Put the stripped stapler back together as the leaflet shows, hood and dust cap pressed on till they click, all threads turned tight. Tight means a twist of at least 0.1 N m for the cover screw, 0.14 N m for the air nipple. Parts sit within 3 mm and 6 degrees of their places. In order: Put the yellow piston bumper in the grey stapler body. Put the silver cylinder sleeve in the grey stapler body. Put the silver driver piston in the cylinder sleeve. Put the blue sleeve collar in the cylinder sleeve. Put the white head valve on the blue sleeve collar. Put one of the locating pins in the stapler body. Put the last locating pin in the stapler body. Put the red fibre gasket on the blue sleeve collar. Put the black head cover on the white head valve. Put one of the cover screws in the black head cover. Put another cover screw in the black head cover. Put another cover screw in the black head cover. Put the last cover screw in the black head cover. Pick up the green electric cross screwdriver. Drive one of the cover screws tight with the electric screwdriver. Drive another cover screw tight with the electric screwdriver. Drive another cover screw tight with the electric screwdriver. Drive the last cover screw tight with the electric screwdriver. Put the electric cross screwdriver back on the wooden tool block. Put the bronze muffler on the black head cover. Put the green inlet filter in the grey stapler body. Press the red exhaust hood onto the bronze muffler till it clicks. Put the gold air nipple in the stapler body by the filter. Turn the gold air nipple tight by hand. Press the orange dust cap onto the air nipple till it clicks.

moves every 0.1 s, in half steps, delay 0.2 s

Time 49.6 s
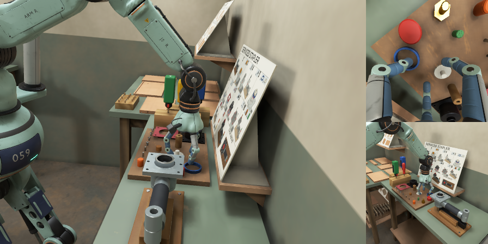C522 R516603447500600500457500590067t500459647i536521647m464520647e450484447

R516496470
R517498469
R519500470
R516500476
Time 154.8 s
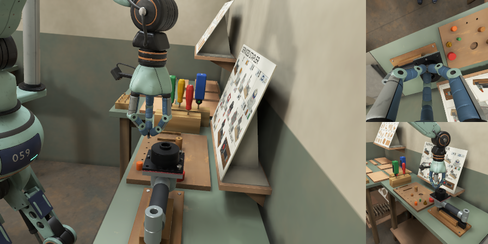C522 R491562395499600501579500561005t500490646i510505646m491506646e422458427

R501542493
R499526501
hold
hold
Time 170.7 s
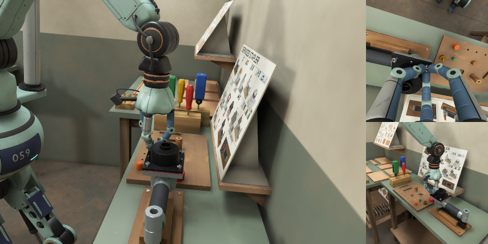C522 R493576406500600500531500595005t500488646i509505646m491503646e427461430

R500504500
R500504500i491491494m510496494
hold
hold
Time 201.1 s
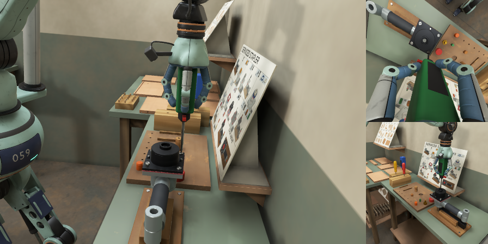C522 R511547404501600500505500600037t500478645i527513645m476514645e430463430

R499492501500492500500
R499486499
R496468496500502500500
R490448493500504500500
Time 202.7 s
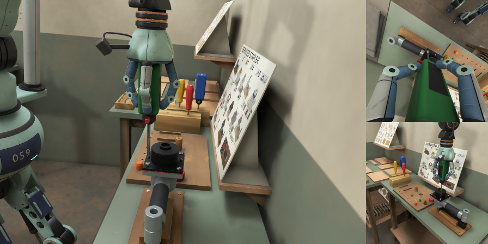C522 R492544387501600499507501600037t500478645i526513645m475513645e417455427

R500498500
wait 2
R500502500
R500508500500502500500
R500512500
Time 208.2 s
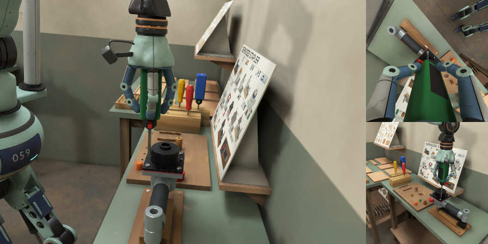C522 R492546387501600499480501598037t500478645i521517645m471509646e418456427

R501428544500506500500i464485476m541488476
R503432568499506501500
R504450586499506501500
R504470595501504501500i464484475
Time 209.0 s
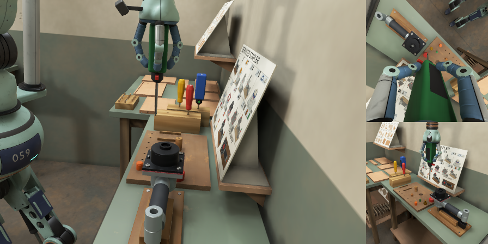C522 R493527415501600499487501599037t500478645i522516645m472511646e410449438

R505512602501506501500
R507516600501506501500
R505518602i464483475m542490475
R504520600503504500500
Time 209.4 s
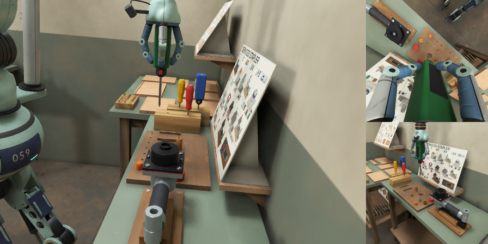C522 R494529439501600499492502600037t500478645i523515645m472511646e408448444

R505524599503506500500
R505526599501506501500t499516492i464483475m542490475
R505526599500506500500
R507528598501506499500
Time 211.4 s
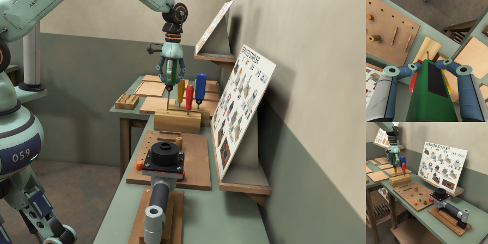C522 R499563524499600499509501600037t500478645i525513645m474514646e431468479

hold
R501498499
R504500499
R507504499
R504508499t499515493i462486476m541486474
R500508500
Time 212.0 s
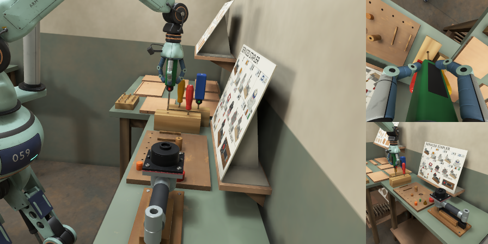C522 R499563524499600499509501600037t500478645i525513645m474514646e431469480

R499508499
R500508500
R500510500
R500508500
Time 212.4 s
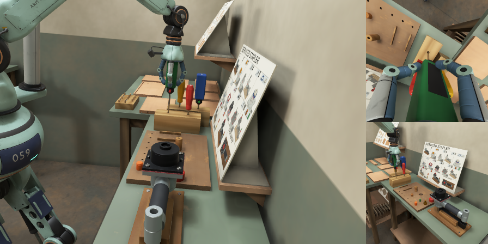C522 R500565524500600499509501600037t500478645i525513645m474514646e432470480

hold
hold
R499500499
R499508499
R500518500
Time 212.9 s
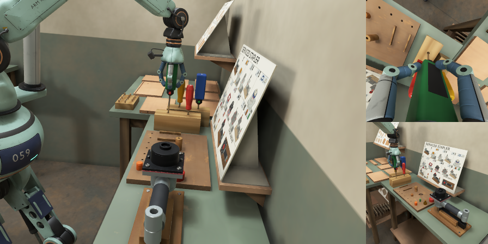C522 R500567524499600499509501600037t500478645i525513645m474514646e433470480

R499530501
R497536500
R499536499t499515493i462487476
R499534499
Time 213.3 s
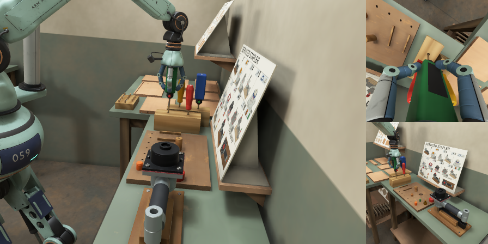C522 R500571524499600499509501600037t500478645i525513645m474514646e434472481

R500526500
R500516500
hold
R500502500t499511495i471487484m531485482
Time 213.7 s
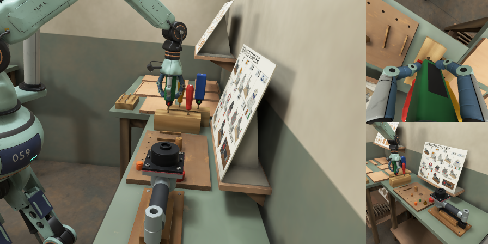C522 R499579524499600499509501600037t500478645i525513645m474514646e436474482

Rt500504499i489496496m512496496
Rt500499500i501501500m499501500
Rt500497500i502502500m498502500
Rt500496500i503502500m497503500
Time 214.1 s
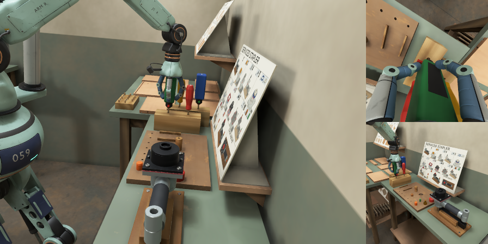C522 R499580524499600499509501600038t500478645i526513645m474513646e436475482

Rt500487500i507505500m493505500
Rt500489501i507506501
Ri503503501m498502501
Ri499500500m501500500
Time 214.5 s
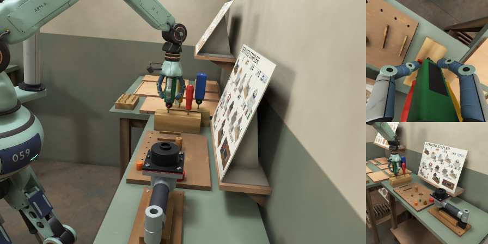C522 R499580524500600499509501600049t500471646i530516646m470517646e436475482

Rt500499500i498499500
R499494499t500499500
R499476499
R500454500
R501428501
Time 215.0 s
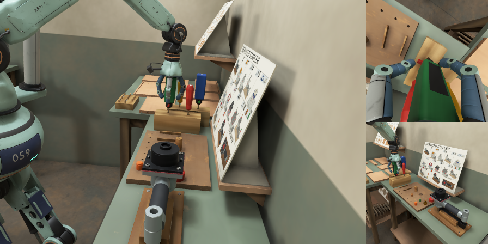C522 R499579524500600499509501600058t500464646i532519646m467519646e436474482

R500408500
R500404500
R500416497
R499444484
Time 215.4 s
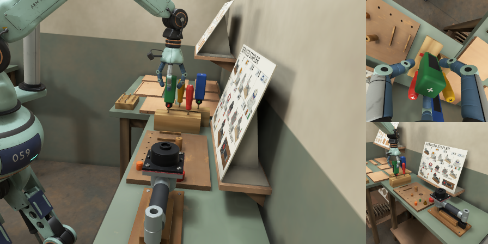C522 R499565524500600499509501600058t500463646i532518646m467519646e432469480

R497470469
R496500442
R495522421
R493536414t500505499i494496499m506497499
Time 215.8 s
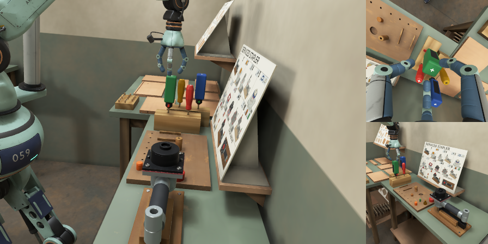C522 R499551520500600499509501600058t500463646i532518646m467519646e428464476

R493544414t500504500i496498500m504498500
R493548414500500500500t500504500i496498500m504498500
R493552417t500509501i492496501m507496501
R493554419t500503499i495498499m504498499
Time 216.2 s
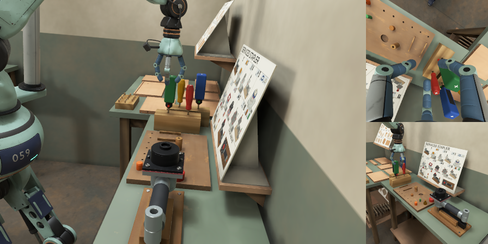C522 R498558502500600500509500600051t500467646i529516646m471517646e426460467

R495556421t500513495i483490493m517490493
R493560422t500505500i496497500m504498500
R493562425t500501502
R495564429t500499503m497502504
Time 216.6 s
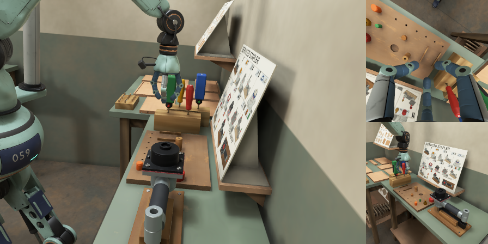C522 R496570484500600500508500600033t500474645i520512645m479512645e427460460

R495568432500500500500t500507497i490494496m510494496
R495574438t500501500i499500500m500499500
R497572449i502502501m499501501
R497562466
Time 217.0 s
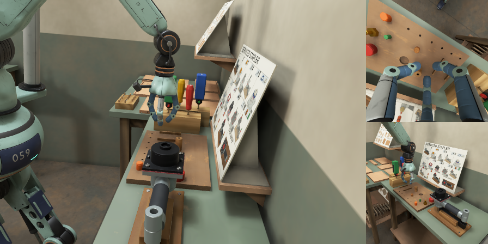C522 R495585467499600500508500600025t500479646i517510646m482511646e432463455

R497548483i503502501
R497526494
Rm499500500
R500498500
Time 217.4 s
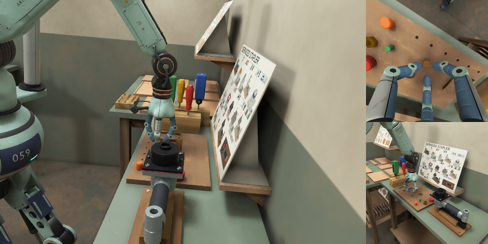C522 R494599459499600500508500600028t500478647i519511646m481511647e439469452

hold
hold
hold
R501506501
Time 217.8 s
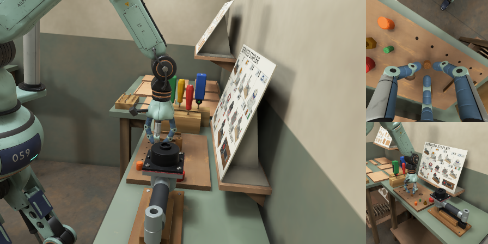C522 R494600459500600500509500600029t500478647i519511646m481511647e439470452

R503512500
R503518500
R500520500
R500518500
R500514500
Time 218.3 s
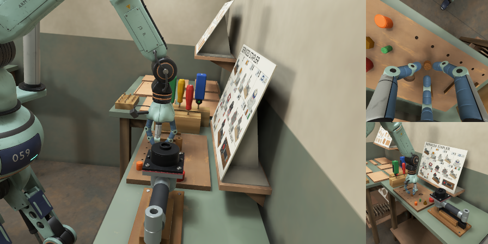C522 R495602459500600500509500600029t500478647i519511646m480511647e441471452

R500510500
R500506500
hold
hold
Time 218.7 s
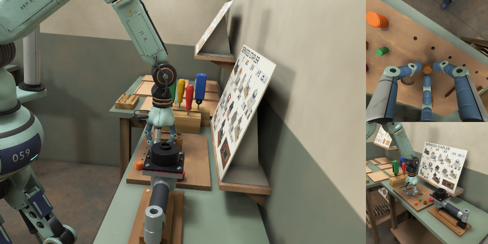C522 R495605459500600500509500600029t500478647i519511646m480511647e442473452

Rt500505500i496497500m505497500
hold
Rt500505500i496497500
Rt500505500i496498500m505497500
Rt500505500i496498500m505497500
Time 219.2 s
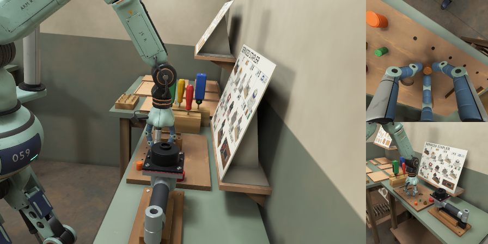C522 R495606459500600500509500600022t500481647i517510647m484509647e442473452

Rt500500499i499500500m502499500
Rt500503498i495497497m505497497
Rt500507497i491495495m509495495
Rt500510496i488493494m511494493
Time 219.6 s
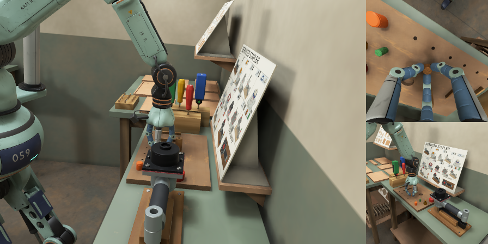C522 R495606459500600500509500600017t500484647i515509647m486508648e442473452

Rt500509496i489494494
hold
hold
R500494500
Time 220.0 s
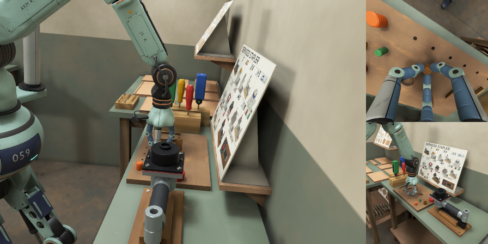C522 R495606459500600500509500600014t500485646i514508646m487508646e442473452

R500482497
R500466483
R502452465
R507440445
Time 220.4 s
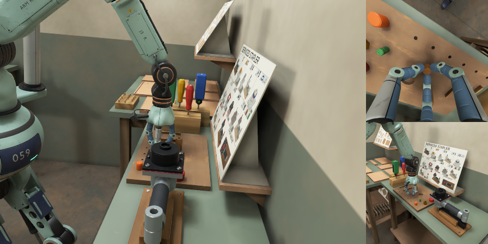C522 R495604459500600500509500600014t500485646i514508646m487508646e441472452

R507436431
R509436424
R509438421500500500500
R510442419
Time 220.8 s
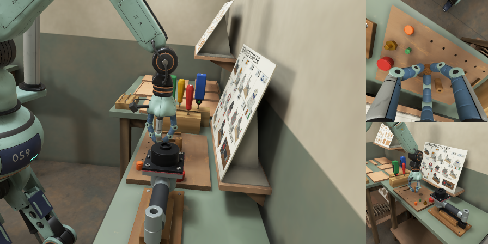C522 R496591448500600500509500600014t500485646i514508646m487508646e435466446

R509442418
R510446417
R512446415
R512450415
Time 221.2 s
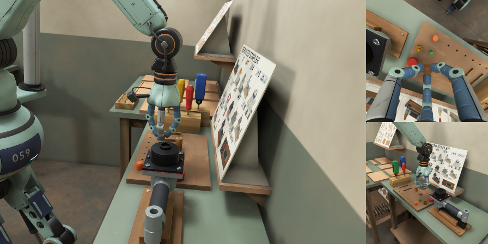C522 R498578430500600500508500600014t500485646i514508646m487508646e429461439

R510452411
R509462415
R509474421
R507494442
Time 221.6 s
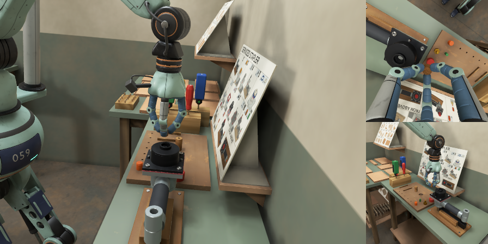C522 R500566410500600500509500600014t500485646i514508646m487508646e427461432

R506510466
R503512486
R501504496500500500500
hold
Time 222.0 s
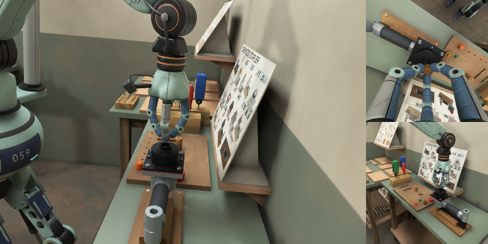C522 R501564397500600500509500600014t500485646i514508646m487508646e429464427

hold
hold
hold
R499502501
R497504500
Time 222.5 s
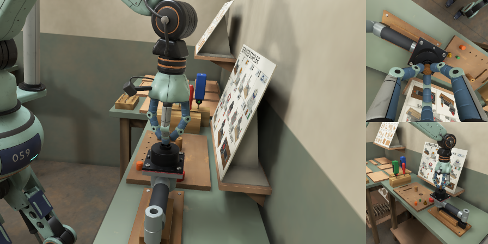C522 R502565397500600500509500600014t500485646i514508646m487508646e429464426

R500504500
R500504500
R500506500
R500506500
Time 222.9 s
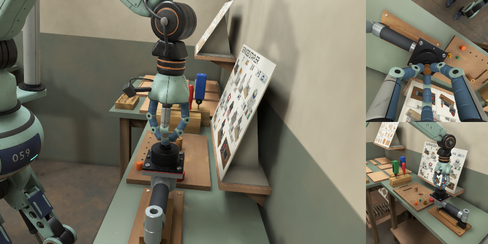C522 R501566397500600500509500600014t500485646i514508646m487508646e429464426

R500506500
hold
hold
hold
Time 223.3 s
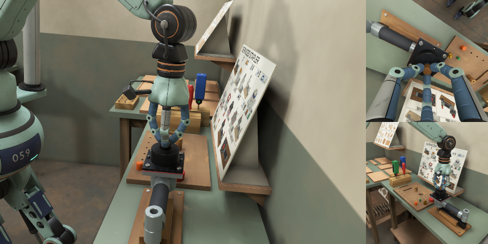C522 R501567397500600500509500600014t500485646i514508646m487508646e429465426

Rt500504498i495497497m505497497
Rt500499500i499500500m501500500
Rt500498500i502501500m498501500
Rt500496500i503502500m497502500
Rt500496500i503502500m497502500
Rm497502500
hold
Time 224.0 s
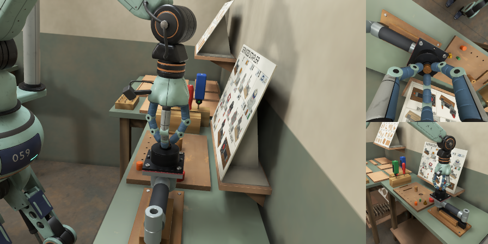C522 R501567397500600500509500600021t500482646i516509646m485509646e429465426

Rt500499500
Rm499500500
Rm499500500
R500494500i501500500
R500486500
R499476504500502500500
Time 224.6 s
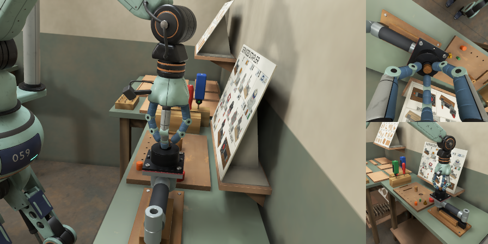C522 R501567397500600500509500600026t500479647i518510647m482510646e429465426

R497466514500504500500
R494474531500504500500
R490500552500504500500
R487526566500506500500t500501500i499500500m501500500
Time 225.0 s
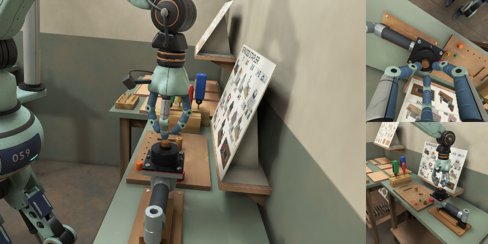C522 R501561399500600500511500599026t500479647i519510647m482510646e427462428

R486546573500508500500
R487558572500508500500t500502499i497498499m503499499
R488566568500508500500t500506498i492496497m507496497
R488570565500508500500t500502499i498499499m502499499
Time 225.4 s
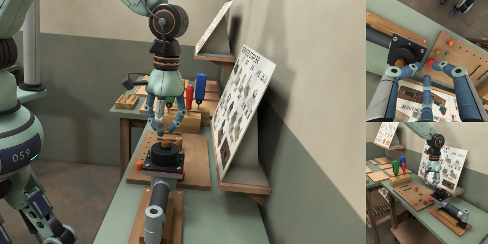C522 R498568414500600500515500599025t500480647i518510647m482510646e426460433

R488572562500508500500t500504499i495498498m504497498
R488574557501508499500t500497502i503502502m497501502
R490576549501508499500
R491570537501506501500t500497501m497502502
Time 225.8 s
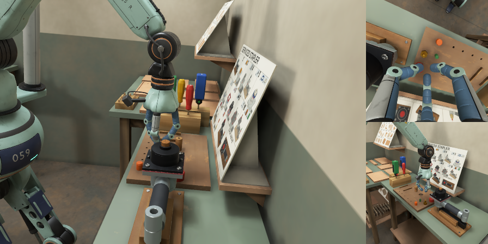C522 R496584428500600500521500598015t500484645i513508645m487508644e430463438

R496554521500504500500
R497536511
Ri501500500
R500502500
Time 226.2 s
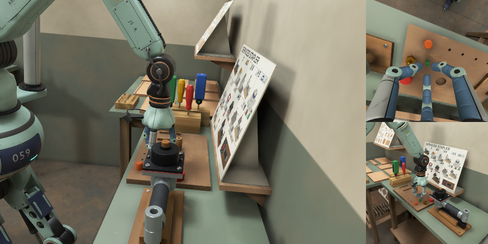C522 R494598435500600500526500597022t500481647i516510647m484509647e437468440

hold
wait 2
R500506500
R500512500
R500516500
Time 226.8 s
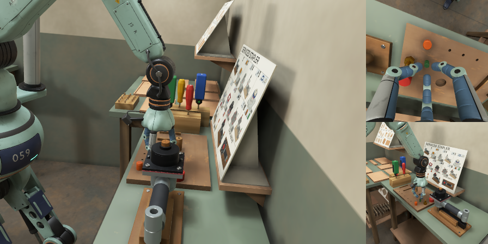C522 R494599435500600500526500597022t500481646i517510647m484509647e438469440

R500520500
R500518500
R501514499
R500510500
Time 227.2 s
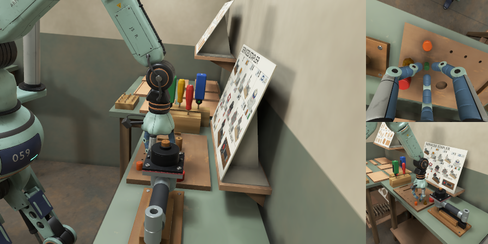C522 R494602435500600500526500597022t500481646i517510647m484510647e440471440

R500506500
hold
hold
Rt500505500i495497500m504497500
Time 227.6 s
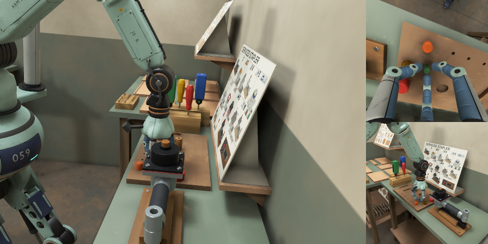C522 R494604435500600500526500597022t500481646i517510647m484510647e441473440

hold
Rt500505500i495497500m505497500
Rt500505500i495497500m505498500
Rt500505500i495497500m505498500
Rt500501500i498499499m501499499
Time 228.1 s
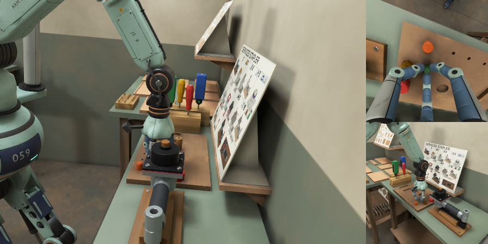C522 R494604435500600500526500597013t500485647i513507647m487507647e441473440

Rt500503498i494497496m505497497
Rt500506496i490495494m509494494
Rt500509495i488493493m512493493
Rt500508496i489494494
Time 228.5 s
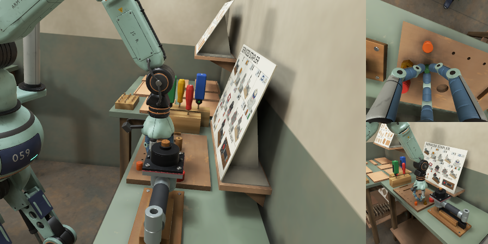C522 R494604435500600500526500597009t500487647i511506647m489506647e441473440

Rm511494494
hold
hold
R500492500
R500480500
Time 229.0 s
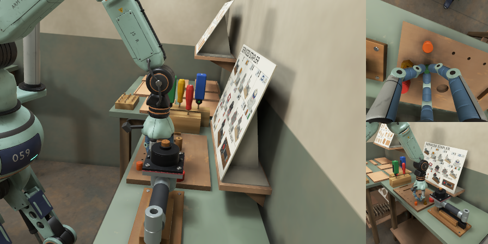C522 R494604435500600500526500597007t500488646i510506647m490506646e441473440

R499454499
R499428493
R501412484
R502408476
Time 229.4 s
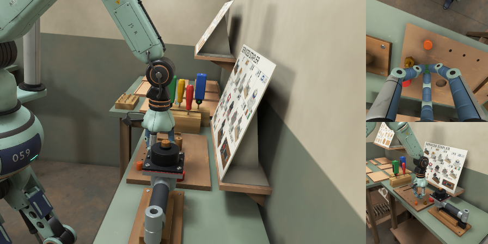C522 R494597435500600500526500597007t500488646i510506647m490506646e438469440

R503406463
R502412451
R503424438
R506436426
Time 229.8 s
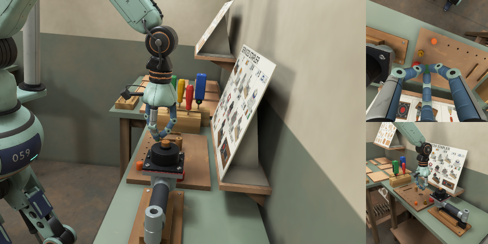C522 R495576428501600500526500597007t500488646i510506647m490506646e428460439

R506448418
R506458410
R505470402
R506482401500502500500
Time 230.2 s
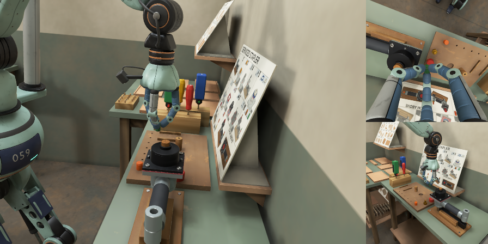C522 R496563411500600500525500597007t500488646i510506647m490506646e423457434

R506490398
R506498398
R508508400
R506514401
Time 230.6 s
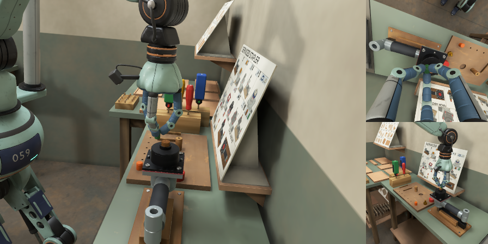C522 R497559389500600501526499596007t500488646i510506647m490506646e424461426

R508522400
R506528404
R506536410
R506542418
